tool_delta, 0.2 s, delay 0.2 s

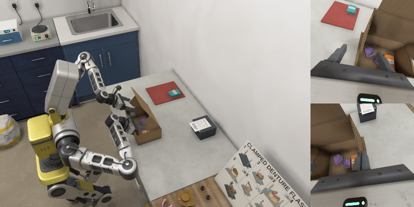R -84 1103 987, 74 60 31, 39 0 -92, 2. L -168 1104 1184, 73 60 32, 39 0 -92, 88. Base. Camera 1242, -1 68 73, 100 1 0

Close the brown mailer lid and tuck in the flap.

R500500500500500500498 L536494466490497521500 B500500500
